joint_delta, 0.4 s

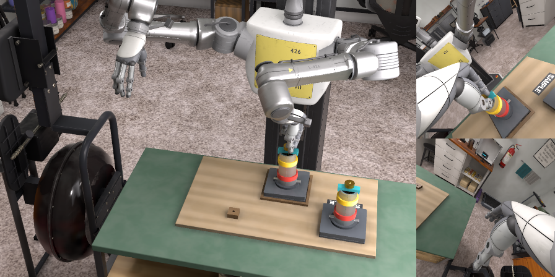R joints 75 75 -28 96 -102 99 -146, 594 -318 1122, 0 0 -100, 100 0 0, 104, tips 9 -10 133, 25 112 135, 7 113 135, -11 113 131. L joints 110 47 -90 77 145 -115 -128, 594 176 1028, 0 0 -100, 100 -8 0, 0, tips 16 -36 134, 18 -58 133, 7 -46 76, -11 -44 67. Torso joints 570. Base. Camera 1946 521 2029, -75 -33 -58, -40 92 -1

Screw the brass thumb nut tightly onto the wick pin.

R501499499499499500500500t500500500i500500500 L500498501501502503501526t498515500i498479502m499500503r500500504 B500500499
